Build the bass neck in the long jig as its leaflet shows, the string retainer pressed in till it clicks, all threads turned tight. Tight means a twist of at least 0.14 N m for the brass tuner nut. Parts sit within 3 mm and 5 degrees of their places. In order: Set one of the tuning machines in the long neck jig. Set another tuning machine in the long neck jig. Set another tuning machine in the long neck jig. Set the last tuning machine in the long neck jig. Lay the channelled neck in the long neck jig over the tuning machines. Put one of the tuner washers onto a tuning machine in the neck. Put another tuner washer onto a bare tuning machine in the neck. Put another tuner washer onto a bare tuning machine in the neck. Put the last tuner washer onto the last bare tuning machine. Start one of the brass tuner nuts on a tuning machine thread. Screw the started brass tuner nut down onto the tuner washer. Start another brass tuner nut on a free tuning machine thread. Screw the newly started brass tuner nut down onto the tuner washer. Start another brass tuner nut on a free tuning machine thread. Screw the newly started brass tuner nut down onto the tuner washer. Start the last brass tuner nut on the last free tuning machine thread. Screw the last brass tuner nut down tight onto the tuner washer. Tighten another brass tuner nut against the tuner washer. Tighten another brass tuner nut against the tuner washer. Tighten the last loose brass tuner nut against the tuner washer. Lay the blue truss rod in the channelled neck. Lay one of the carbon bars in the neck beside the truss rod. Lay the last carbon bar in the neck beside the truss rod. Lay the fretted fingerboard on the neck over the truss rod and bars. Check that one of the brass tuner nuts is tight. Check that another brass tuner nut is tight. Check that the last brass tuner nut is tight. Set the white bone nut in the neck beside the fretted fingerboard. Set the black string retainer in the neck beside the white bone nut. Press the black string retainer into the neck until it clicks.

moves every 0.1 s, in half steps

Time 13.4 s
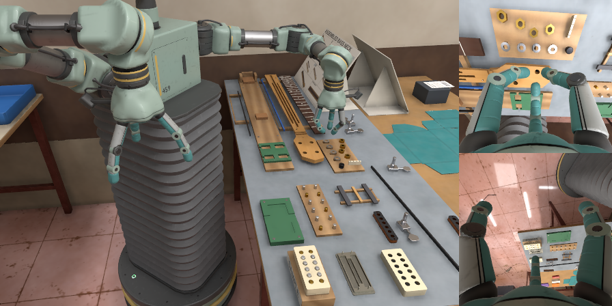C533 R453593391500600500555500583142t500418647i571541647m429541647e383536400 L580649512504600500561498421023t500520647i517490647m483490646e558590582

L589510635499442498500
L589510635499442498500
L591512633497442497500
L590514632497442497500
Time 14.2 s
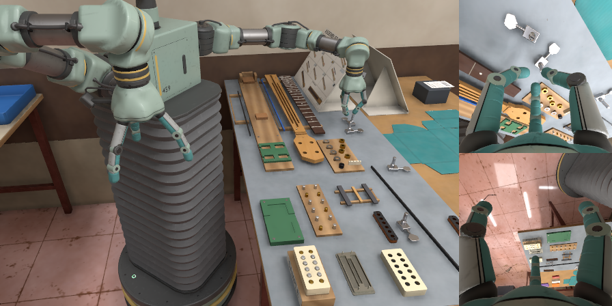C533 R453593391500600500555500583142t500418647i571541647m429541647e383536400 L613655560505600500598495482023t500520647i517490647m483490646e552592600

L548526572499468498500
L526526541
L509518516500494497500
L501508504
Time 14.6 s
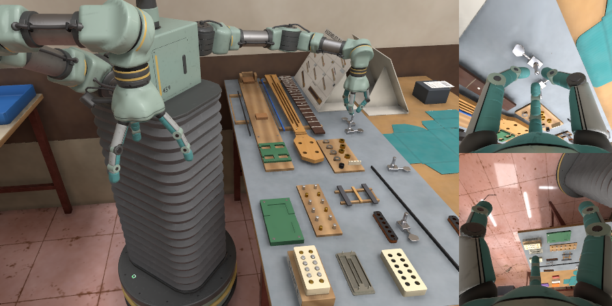C533 R454593391500600500555500583142t500418647i571541647m429541647e383536400 L620659569505600500600495497023t500520647i517490647m483490646e552594599

hold
hold
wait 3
L496496498
hold
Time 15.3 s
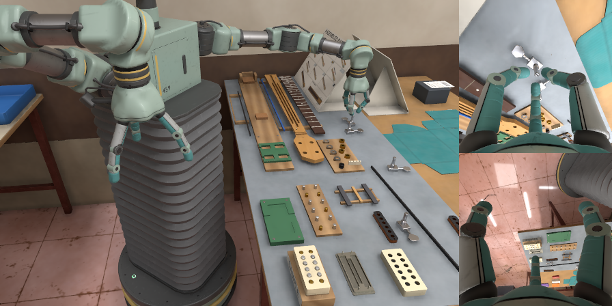C533 R453593391500600500555500583142t500418647i571541647m429541647e383536400 L620660569506600500600494497023t500520647i517490647m483490646e552594599

L496496498
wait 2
L499508498
L499520498500498497500
L500538497
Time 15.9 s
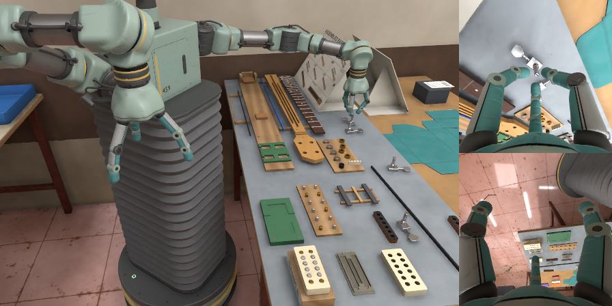C533 R453593391500600500555500583142t500418647i571541647m429541647e383536400 L620661569506600500600494497023t500520647i517490647m483490646e552595598

L502546499
L502544499500500497500
L500534500
L497518500
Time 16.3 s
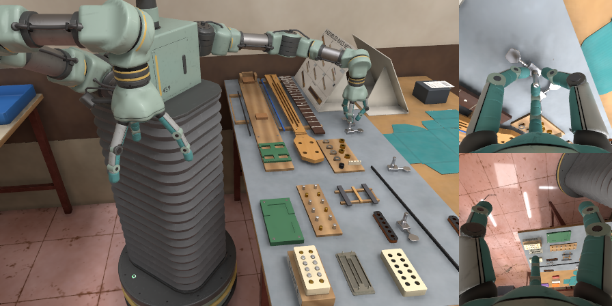C533 R454593391500600500555500583142t500418647i571541647m429541647e383536400 L621669569508600501600492497023t500520647i517490647m483490646e552599597

L497506500
hold
Lt500495500i496502500m503502500
Lm504502500
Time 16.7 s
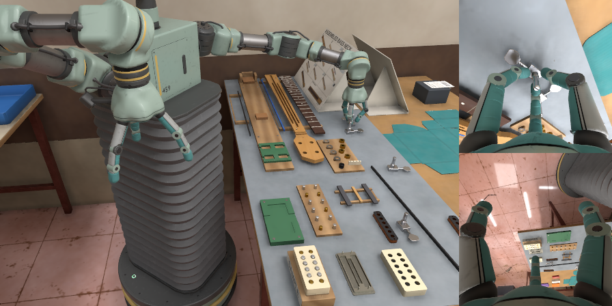C533 R453593391500600500555500583142t500418647i571541647m429541647e383536400 L621670569508600501600492498019t500517647i516491647m484491647e552600597

Lt500495500i496502500m504502500
Lt500495500i496502500m504502500
Lt500495500i496502500m504502500
Lt500499500i496502500m504502500
Li500500499m502501500
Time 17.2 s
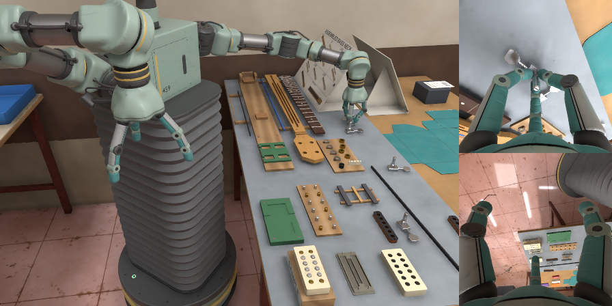C533 R453593391500600500555500583142t500418647i571541647m429541647e383536400 L621670569508600501600492497011t500513648i512493647m489493647e552600597

Lt500494497i495503497m505503497
Lt500489495i489506494m509505494
Lt500488494i488507493m511506493
Lt500491496i490506495m508505495
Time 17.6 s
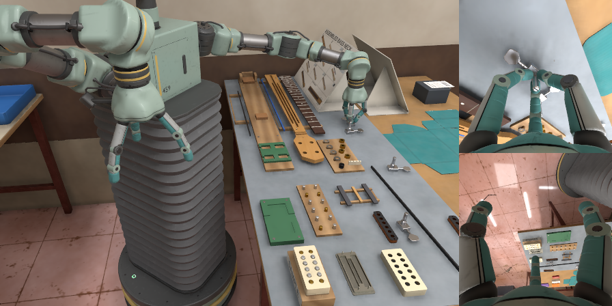C533 R454593391500600500555500583142t500418647i571541647m429541647e383536400 L621670568508600501600492497008t500511647i511493646m490494646e552600597

Lt500492496
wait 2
L498488501
L493478498500502500500i490507494m509506495
L477466489501514502500t500491496
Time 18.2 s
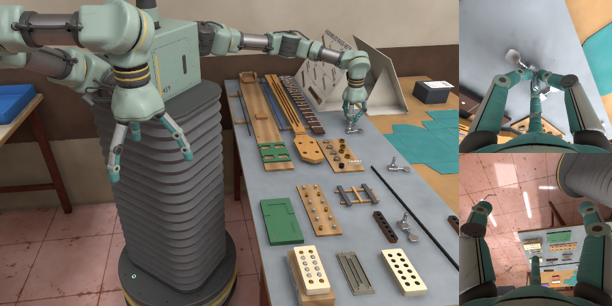C533 R454593391500600500555500583142t500418647i571541647m429541647e383536400 L621669569508600501600492497008t500511647i511493646m490494646e552599597

L452460476501530502500
L421460455501550504500i489507494
L393464442502566506500t500490495i488508493m511507494
L375470431504578507500t500489494i487509492m512508493
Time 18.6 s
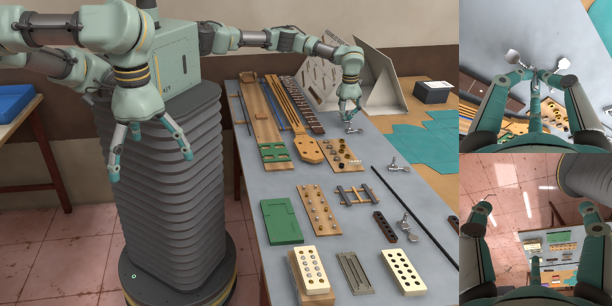C533 R453592391500600500555500583142t500418647i571541647m429541647e383536400 L610663562506600500596494473008t500511647i511493646m490494646e550596605

L369474427505582509500
L366480424502584509500
L365482422501584510500
L364486425501586510500
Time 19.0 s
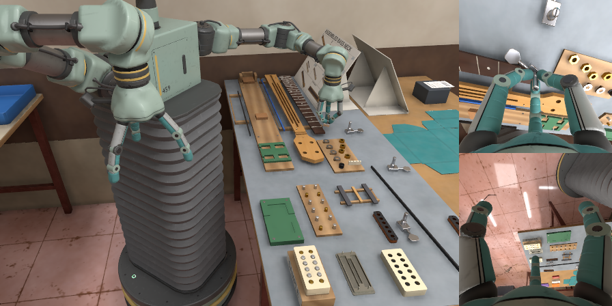C533 R453593391500600500555500583142t500418647i571541647m429541647e383536400 L587660550502600500572499431008t500511646i511494646m490494646e548593609

L364486425499586508500
L364488425498586510500
L364490425497584508500
L366494424495584510500
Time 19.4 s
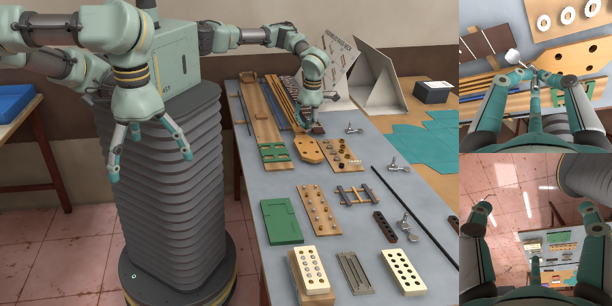C533 R453593391500600500555500583142t500418647i571541647m429541647e383536400 L564658537497600500529501404008t500511646i511494646m490494646e550593605

L369500427495584510500
L381506434495576510500
L399514445495564507500
L433524466495542504500
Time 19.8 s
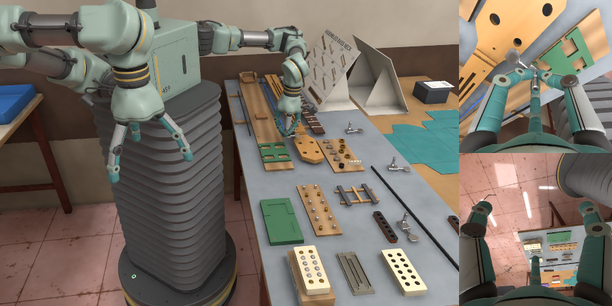C533 R453593391500600500555500583142t500418647i571541647m429541647e383536400 L543659525493600500484499401008t500511646i511494646m490494646e554595595

L464528484
L489520496498506501500
L497510500
hold
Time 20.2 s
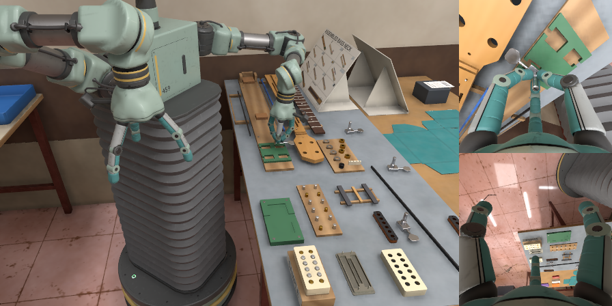C533 R453593391500600500555500583142t500418647i571541647m429541647e383536400 L539663523492600500474497403008t500511646i511494646m490494646e554598592

hold
hold
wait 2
L501498504
hold
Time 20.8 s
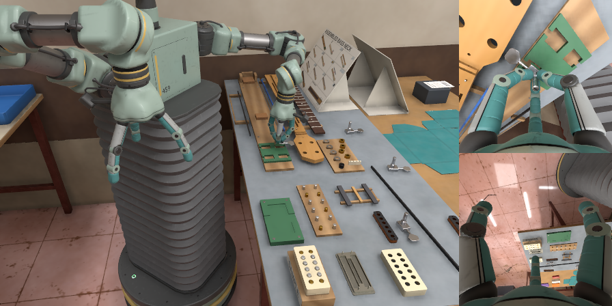C533 R453593391500600500555500583142t500418647i571541647m429541647e383536400 L539663523492600500475497403008t500511646i511494646m490494646e554598592

hold
hold
L500502503502496496500
L497506503503492492500
L497510503i486508492
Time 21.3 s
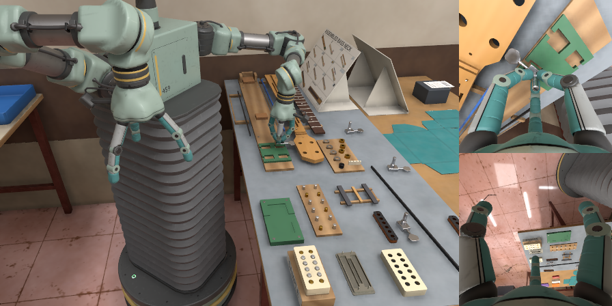C533 R453593391500600500555500583142t500418647i571541647m429541647e383536400 L539664523493600500476499403008t500511646i511494646m490494646e554598592

L498508501
hold
L502500499
L502498499
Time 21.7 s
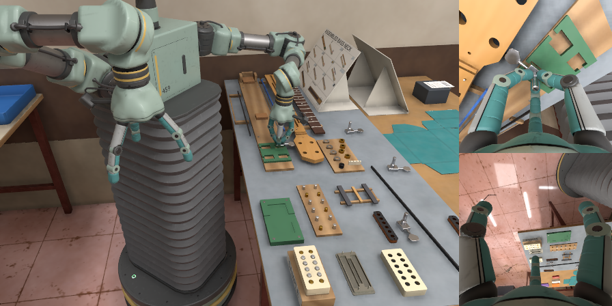C533 R453593391500600500555500583142t500418647i571541647m429541647e383536400 L539665523495600501478500402008t500511646i511493646m490494646e554599591

L503498497
L500498500497500497500
L498500501495500494500
L497502505492500491500
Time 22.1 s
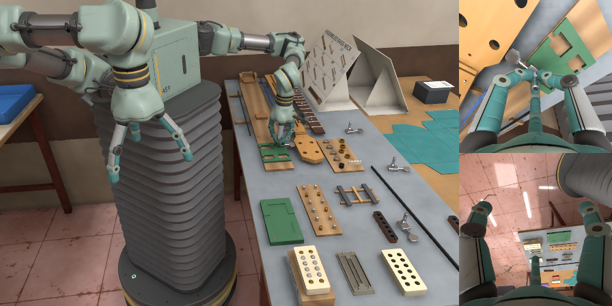C533 R453593391500600500555500583142t500418647i571541647m429541647e383536400 L539666523496600500478499402008t500511646i511493646m490494646e554599592

L495502507491500492500
L495502507491500492500
R498498501 L494502505491500492500
L495504504
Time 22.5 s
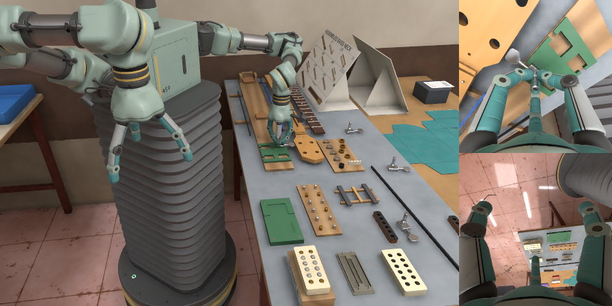C533 R453593391500600500555500583142t500418647i571541647m429541647e383536400 L539666523501600494478495403008t500511646i511493646m490494646e553600595

L495506504t500492497i490507494m509506495
Lt500497499i496502498m503502498
Lt500501500i501500500m499500500
Lt500502499i502499500m498499500
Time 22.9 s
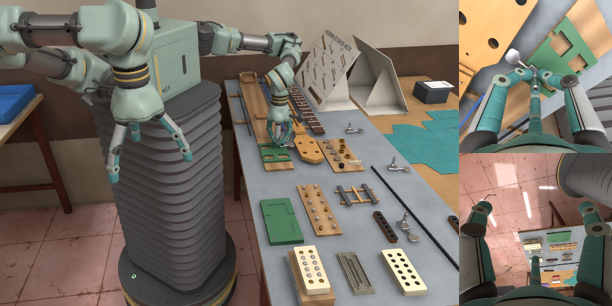C533 R453593391500600500555500583142t500418647i571541647m429541647e383536400 L539667523502600493478494403009t500512647i511493647m489493646e552601596

Lt500503499i502498500m497498500
Lt500504500i503498500m496498500
Lt500506500i506497500m494496500
Li506497500m493496501
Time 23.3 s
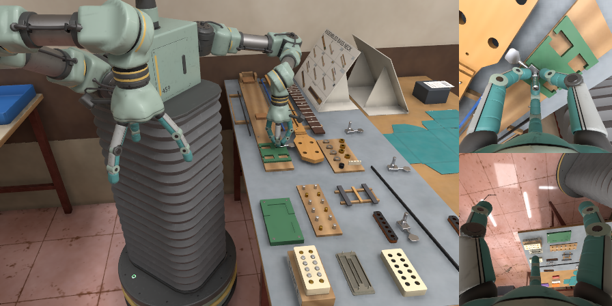C533 R453593391500600500555500583142t500418647i571541647m429541647e383536400 L539667523502600493478494403018t500517647i515491646m486491646e552601596

Li506497500m494497501
Li503498500m495498501
Li500500501m500500501
Lm502501500
hold
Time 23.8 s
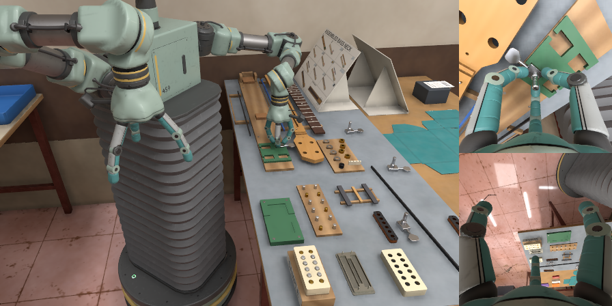C533 R453593391500600500555500583142t500418647i571541647m429541647e383536400 L539667523502600493478494403026t500520646i519489647m481489647e552601596

hold
L498488501
L498478501
L498462501i499501500
L503454503500498500500
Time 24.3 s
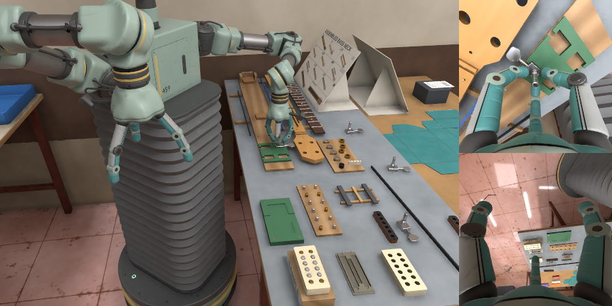C533 R453593391500600500555500583142t500418647i571541647m429541647e383536400 L539664523502600493478494403025t500520646i518489647m482490647e553599596

L519444510500492500500
L543442518501482502500
L579446532501466502500
L609458545503452503500
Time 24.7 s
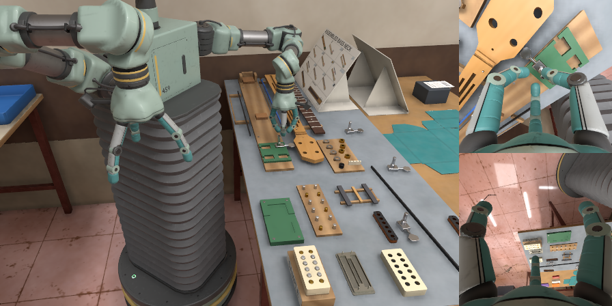C533 R453593391500600500555500583142t500418647i571541647m429541647e383536400 L545655526502600494487494401025t500520646i518490647m482490647e552594599

L630472553501442504500
L639482558502438506500
L641492560504438505500
L642496559504438502500
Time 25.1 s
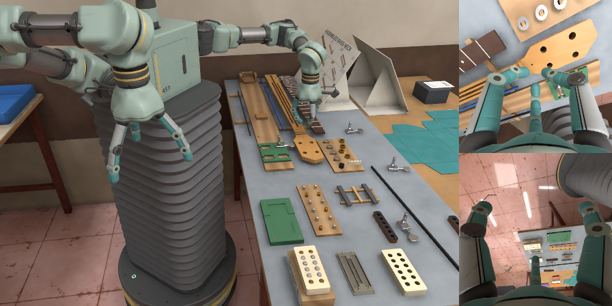C533 R453593391500600500555500583142t500418647i571541647m429541647e383536400 L565652534501600495517495402025t500520646i518490647m482490647e550591605

L641502557504438502500
L641504557504438502500
L638510557504438502500
L637514555504440499500
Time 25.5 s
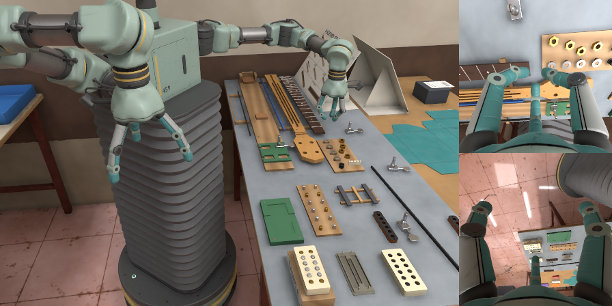C533 R453593391500600500555500583142t500418647i571541647m429541647e383536400 L589652543499600498552499414025t500520646i518490647m482490647e551590603

L624522550504446499500
L604526542504454499500
L568530528503468500500
L537530515
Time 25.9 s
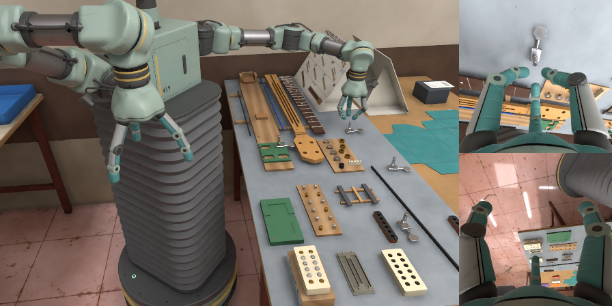C533 R454593391500600500555500583142t500418647i571541647m429541647e383536400 L612657552499600500577501437025t500520646i518490647m482490647e555592593

L512520505500494497500
hold
hold
L498498501502500499500
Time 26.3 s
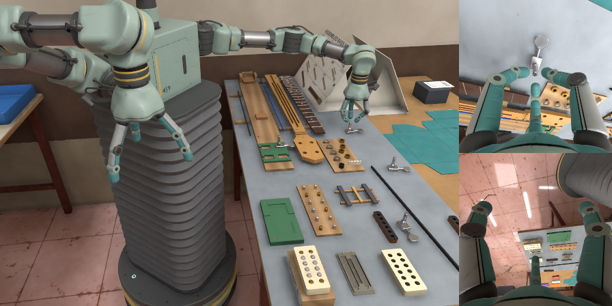C533 R453593391500600500555500583142t500418647i571541647m429541647e383536400 L613660553499600500579501439025t500520646i518490647m482490647e555594592

hold
hold
L497506500
L496518498
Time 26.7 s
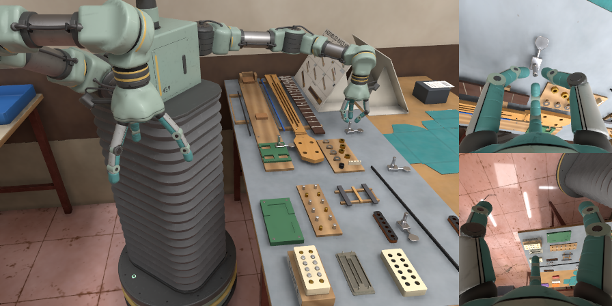C533 R453593391500600500555500583142t500418647i571541647m429541647e383536400 L614660553500600501579501439025t500520646i518490647m482490647e555594591

L494536500499500498500
L496546501
L497544503
L497534500
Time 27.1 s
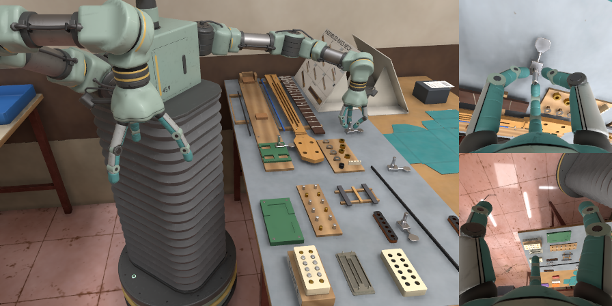C533 R453593391500600500555500583142t500418647i571541647m429541647e383536400 L613666553500600500579500439025t500520646i518490647m482490647e555598591

L497518500
hold
hold
Lt500496500i496502500m503502500
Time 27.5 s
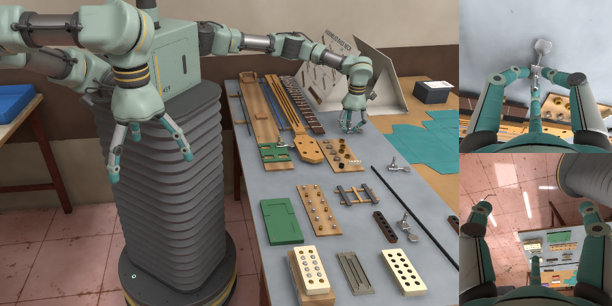C533 R453593391500600500555500583142t500418647i571541647m429541647e383536400 L613670553500600500579500439025t500520646i518490647m482490647e554599591

Li495503500m504502500
Lt500496500i495503500m504502500
Lt500496500i495503499m504503500
Lt500496500i495503499m504503500
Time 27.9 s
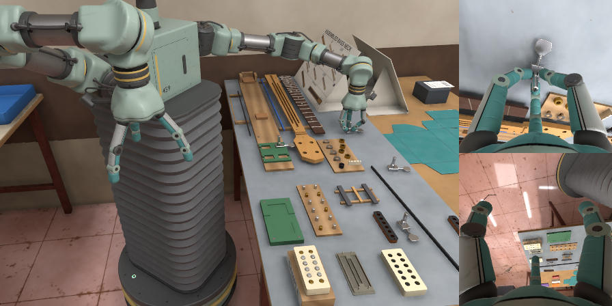C533 R453593391500600500555500583142t500418647i571541647m429541647e383536400 L613670553500600500579500439014t500515646i512493647m486492647e554599591

Lt500496500i495503500m504503500
Lt500499500i499500500m501500500
Lt500496498i494503497m506503497
Lt500492495i489506493m511506493
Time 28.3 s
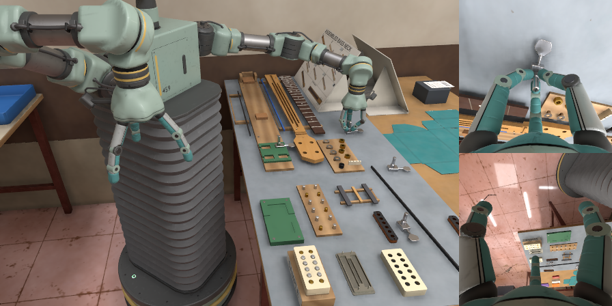C533 R453593391500600500555500583142t500418647i571541647m429541647e383536400 L613670553500600500579500439010t500513647i511494647m488493647e554599591

Lt500489494i486508491m514508491
Lt500490495
hold
Lt500494497i491505495m509505496
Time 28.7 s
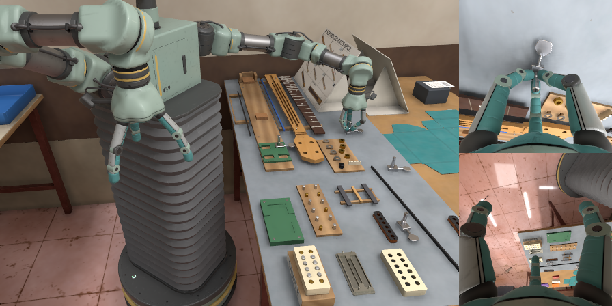C533 R453593391500600500555500583142t500418647i571541647m429541647e383536400 L613670553500600500579500439008t500512646i510495646m489494646e554599591

hold
hold
Lm509505495
hold
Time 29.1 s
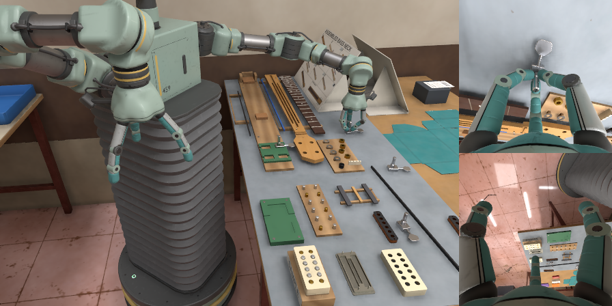C533 R453593391500600500555500583142t500418647i571541647m429541647e383536400 L613670553500600500579500439008t500513646i510495646m489494647e554599591

L497496500
hold
L496496498
hold
L497496500
hold
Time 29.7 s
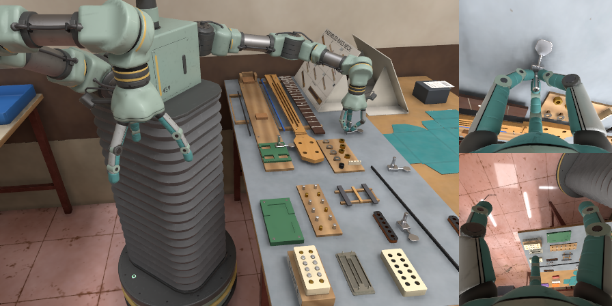C533 R453593391500600500555500583142t500418647i571541647m429541647e383536400 L613670552500600500579500439008t500513646i510495646m489494646e554599591

L498494501
L497486500
L493476498
L474466486500502500500
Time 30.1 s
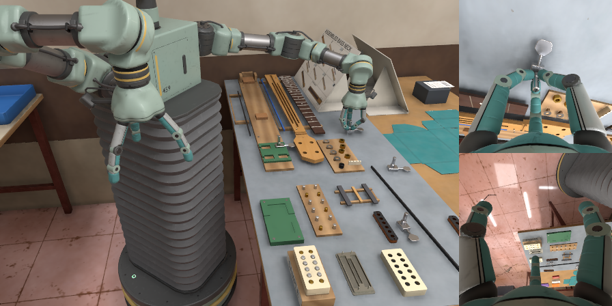C533 R453593391500600500555500583142t500418647i571541647m429541647e383536400 L613668552500600500579500439008t500513646i510495646m489494646e554598591

L448460468501502502500
L413460446503502503500i491506494
L388462431504502505500t500492496i489507493m511506493
L370470420504502505500t500491495i488507492m512507492
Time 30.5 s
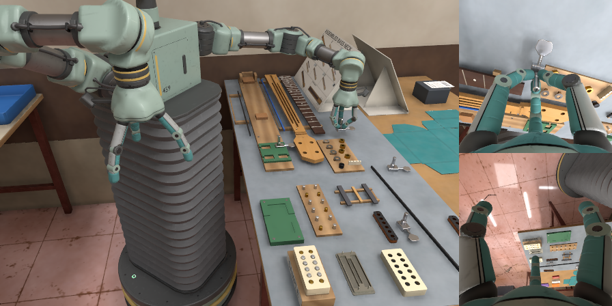C533 R453593391500600500555500583142t500418647i571541647m429541647e383536400 L598662543499600502578502438008t500513646i510495646m489494646e553595595

L366474415504502505500t500490495i487507492
L362480413504502505500m512507493
L364482412504502505500
L362486413504502505500
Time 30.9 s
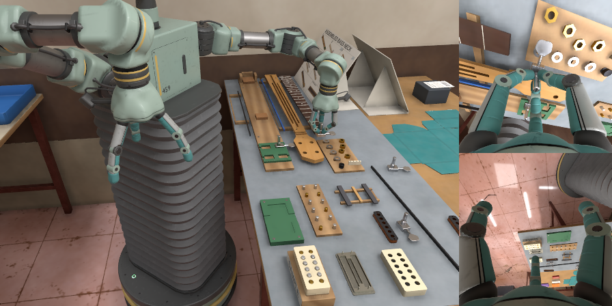C533 R453593391500600500555500583142t500418647i571541647m429541647e383536400 L575659528497600504577505437008t500512646i510495646m489494646e554595594

L362488413504502505500
L362492413504502505500
L366496415504502505500
L376504423502502506500
